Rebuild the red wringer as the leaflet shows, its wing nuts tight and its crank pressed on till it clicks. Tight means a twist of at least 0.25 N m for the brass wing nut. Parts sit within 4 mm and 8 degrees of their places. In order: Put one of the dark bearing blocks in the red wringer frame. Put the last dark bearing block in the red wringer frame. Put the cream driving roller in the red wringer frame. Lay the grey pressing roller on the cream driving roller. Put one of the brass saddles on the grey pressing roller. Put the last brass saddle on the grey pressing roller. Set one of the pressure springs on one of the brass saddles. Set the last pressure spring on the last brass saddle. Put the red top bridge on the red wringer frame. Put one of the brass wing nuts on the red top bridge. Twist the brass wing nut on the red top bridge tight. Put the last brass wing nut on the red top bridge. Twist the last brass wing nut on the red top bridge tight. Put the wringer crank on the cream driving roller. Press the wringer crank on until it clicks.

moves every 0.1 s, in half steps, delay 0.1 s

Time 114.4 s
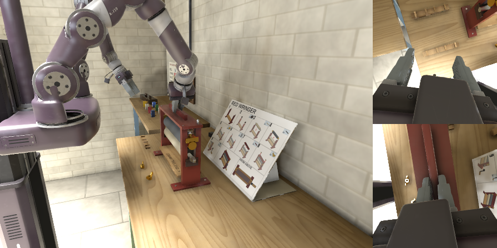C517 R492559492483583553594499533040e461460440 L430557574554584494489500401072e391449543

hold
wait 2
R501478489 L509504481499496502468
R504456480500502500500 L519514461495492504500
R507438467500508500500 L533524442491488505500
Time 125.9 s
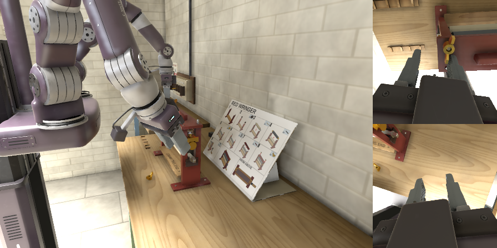C517 R496557388538584539571500430040e444450389 L475559538500600500511500401051e427455520

L505500538500492500500
L521500533500490500500
L537500524502490499500
L550500514502492499500
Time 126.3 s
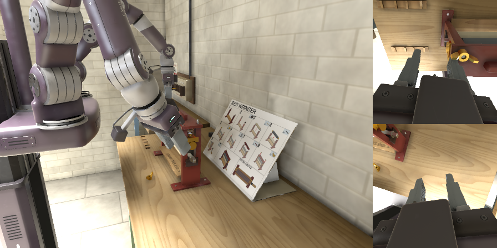C517 R496557388538584539571500430040e445450389 L479559544499600500517500402050e430458523

L551500501500492500500
L538500488500490500500
L523500472500490500500
L509498462501492498500
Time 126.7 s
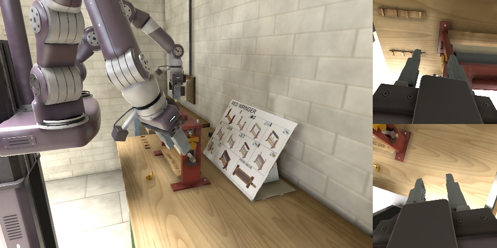C517 R496557388538584539571500430040e444450389 L488560542498600500524500403049e436462522

L492498461501492498500
L474498464499490498500
L455498470498490501500
L441498478498492501500
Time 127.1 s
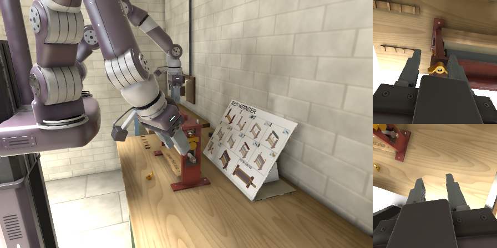C517 R496557388538584539571500430040e444450389 L484560535500600501530501405050e432459518

L441498491498492501500
L449498505498490501500
L463498524501490502500
L476500537501492502500
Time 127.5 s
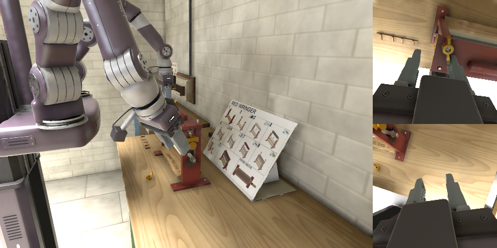C517 R496557388538584539571500430040e444450389 L474559535500600500537500407051e427455518

L494498542500492500500
L512498538500492500500
L531498533500492500500
L546500528500490500500
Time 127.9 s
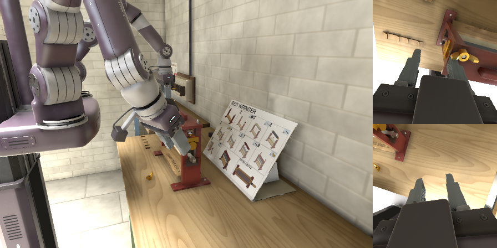C517 R496557388538584539571500430040e445450389 L476559543499600500542500409050e429457522

L548500515500490500500
L542500500500490500500
L530500481501492498500
L517500466501492498500
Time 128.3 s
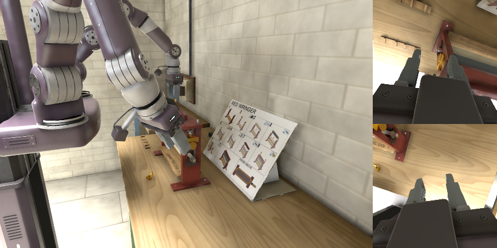C517 R496557388538584539571500430040e445450389 L485560543499600500548501412049e434461523

L501498460499492498500
L486498460500490500500
L466498462500490500500
L449498463500492500500
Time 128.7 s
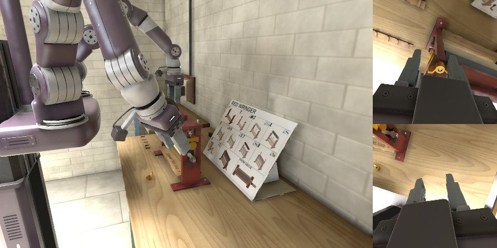C517 R496557388538584539571500430040e444450389 L485560536499600501553501415049e433460520

L444498475498492501500
L450498492498492501500
L460498514498492501500
L469500530500492500500
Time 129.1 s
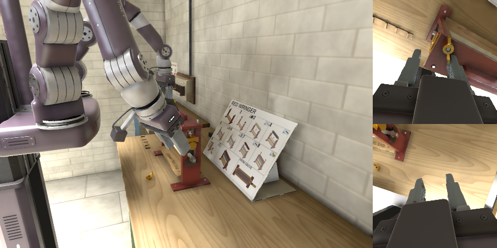C517 R496557388538584539571500430040e444450389 L474560533500600500559500419051e426454517

L484500538501490502500
L500500542501490502500
L521498542500492500500
L537500539500492500500
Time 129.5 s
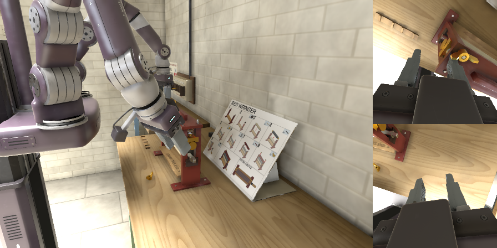C517 R496557388538584539571500430040e445450389 L474560540499600500564500423050e427456521

L542500529500490500500
L539500513502490499500
L534498490501492498500
L527498471501492498500
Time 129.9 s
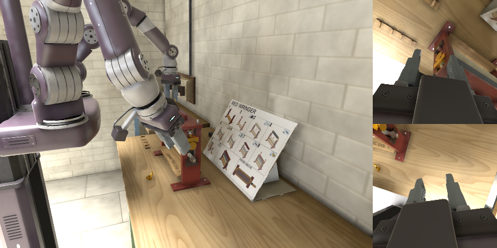C517 R496557388538584539571500430040e445450389 L482560543499600500569501428049e432460523

L514498462499490498500
L496498459499490498500
L475498453500490500500
L461498453500492500500
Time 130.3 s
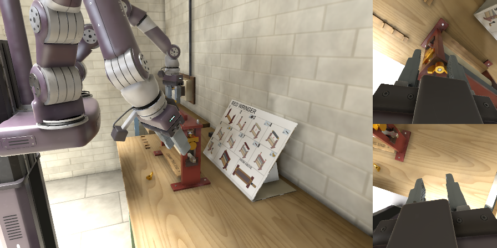C517 R496557388538584539571500430040e444450389 L483560535500600501574501433050e432458518

L453498462500492500500
L452498481498492501500
L457500504498492501500
L463500522498492501500
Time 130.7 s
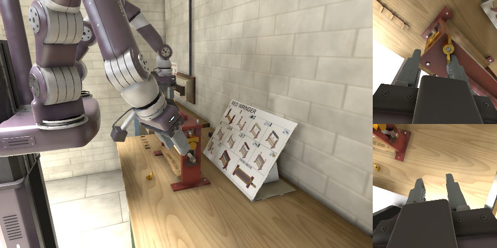C517 R496557388538584539571500430040e444450389 L475560530500600501577500437050e427455516

L474500533498492501500
L489498541501490502500
L510498547501490502500
L527498548500492500500
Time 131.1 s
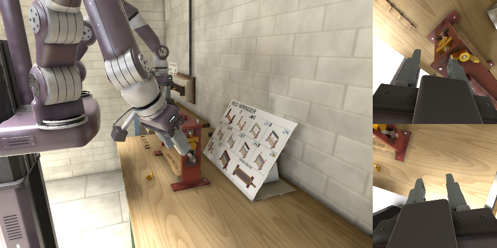C517 R496557388538584539571500430040e444450389 L472560538499600500582501443050e426455520

L535500540502492499500
L536500523502490499500
L535500500502490499500
L532498480501490498500
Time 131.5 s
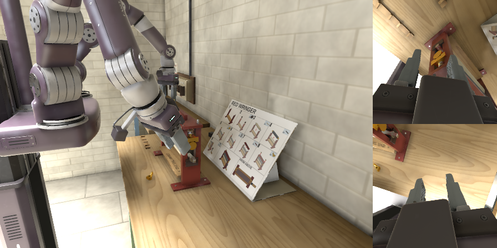C517 R496557388538584539571500430040e445450389 L480560543499600500585501448049e431459522

L522498468499490498500
L509498462499492498500
L490500461500492500500
L480500462500490500500
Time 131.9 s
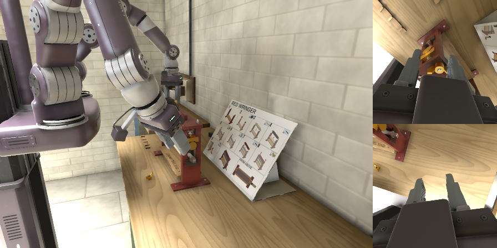C517 R496557388538584539571500430040e445450389 L482560536499600501589501454050e432458519

L492498473500480500500
L511498486500472500500
L514500498498478501500
L507500502
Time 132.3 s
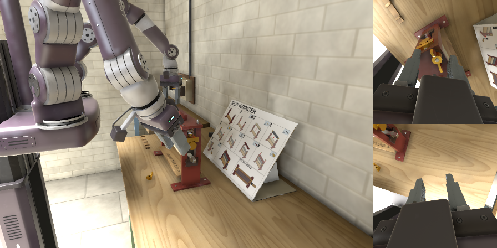C517 R496557388538584539571500430040e444450389 L483560532499600501595501468050e432459517

hold
hold
L496498499
hold
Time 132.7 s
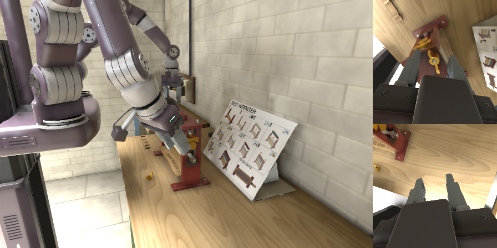C517 R496557388538584539571500430040e444450389 L483560532499600500595501469050e432459517

L498500501499500498460
L498500501499500498460
L496498501500500500464
hold
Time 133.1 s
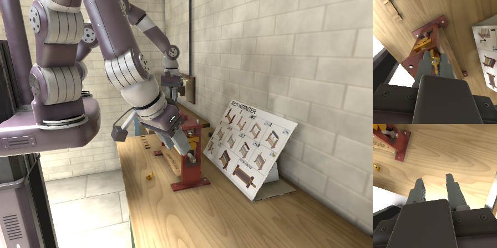C517 R496557388538584539571500430040e445450389 L483561532499600500595500469016e432459517

L498498501500524500500
L498498501500566500500
L498500501500598500500
L498500501500608500500
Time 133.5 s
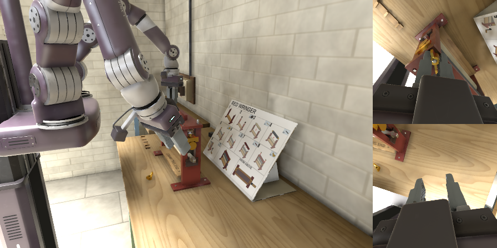C517 R496557388538584539571500430040e444450389 L483561532499600500574501433016e432459517

L498500501500610500500
L498500501500608500500
L498500501499586498500
L498500501500544500500
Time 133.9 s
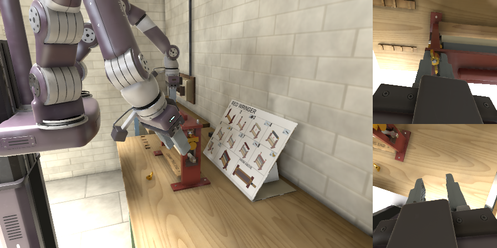C517 R496557388538584539571500430040e445450389 L483561532500600500510500400016e432459517

hold
hold
L498500501499544498500
L498500501499588498500
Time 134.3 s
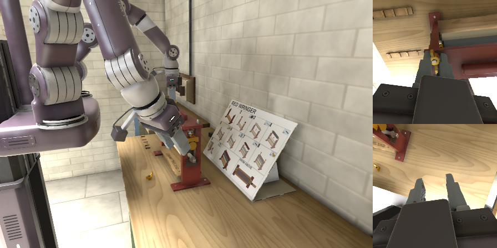C517 R496557388538584539571500430040e445450389 L483561532499600500492500400016e432459517

L498500501500606500500
L498498501500600500500
L498498501500564500500
L498498501500526500500
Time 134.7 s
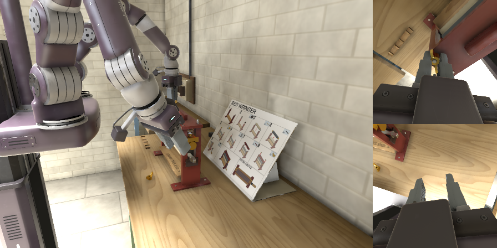C517 R496557388538584539571500430040e445450389 L483561532500600500434500425016e432459517

hold
hold
L498498501500512500500
L498498501500522500500
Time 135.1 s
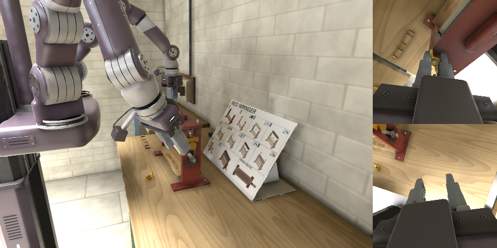C517 R496557388538584539571500430040e445450389 L483561532499600500431500428016e432459517

L498498501500526500500
L498498501500526500500
L498498501500518500500
hold
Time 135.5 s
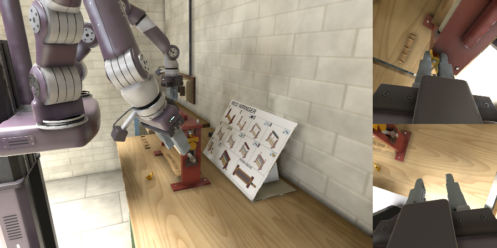C517 R496557388538584539571500430040e445450389 L483561532499600500421500438016e432459517

hold
L498498501500514500500
L498498501500524500500
L498498501500528500500
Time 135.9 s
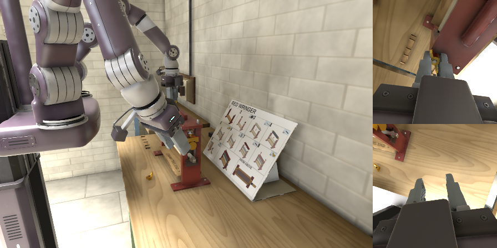C517 R496557388538584539571500430040e445450389 L483561532499600500417500444016e432459517

L498498501500528500500
L498498501500520500500
hold
hold
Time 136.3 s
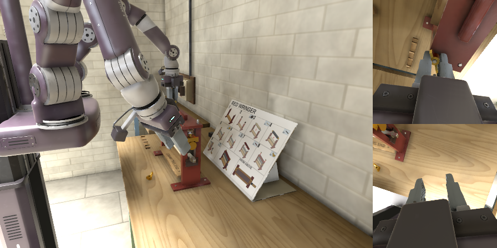C517 R496557388538584539571500430040e445450389 L483561532499600500412499452016e432459517

L498498501499506498518
hold
L496500501
hold
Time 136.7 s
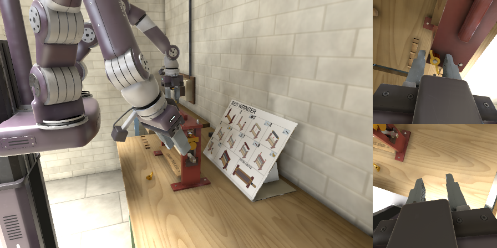C517 R496557388538584539571500430040e445450389 L483561532500600500411500454034e432459517

hold
hold
R491506519 L498478501
R482516539502498499500 L494458502498500501500
R475524556502496499500 L476454518495492497500
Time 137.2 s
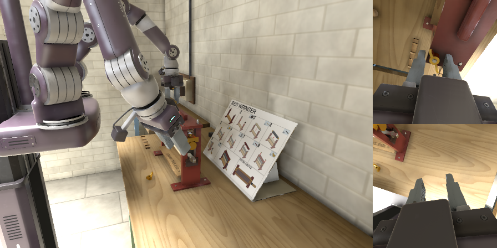C517 R495558391538584539572500430040e445450390 L483558532500600500411500455034e430457517

R471532569502492501500 L456462534490482495500
R465540579503488503500 L442478545488476493500
R461548587502486506500 L439492548487472491500
R461550587500484508500e535528527 L445500546486470489500e475488514
